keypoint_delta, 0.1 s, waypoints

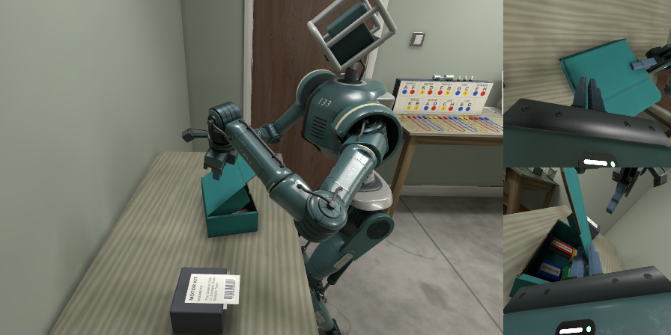R -81 496 893, 10 12 -99, -63 -76 -16, 7. L -85 424 714, -14 93 35, 29 -30 91, 5. Base. Camera 635, 1 49 87, 100 -2 0

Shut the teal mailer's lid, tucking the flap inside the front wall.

R499501500497492498506503500 L517468622521524419539510424 B500500500
